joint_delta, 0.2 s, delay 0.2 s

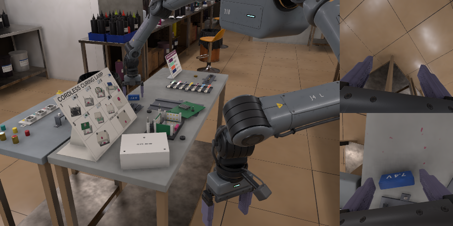R joints 49 66 -119 49 -24 23 22, 273 -697 32, 0 0 -100, -94 34 0, 92. L joints 21 58 -32 92 -83 -29 14, 400 430 167, 0 0 -100, 100 0 0, 94. Torso joints 614. Base. Camera 739 842 693, -37 -82 -44, -91 42 0

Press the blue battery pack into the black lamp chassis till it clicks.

R493493501491503501503450 L500500500500500501499500
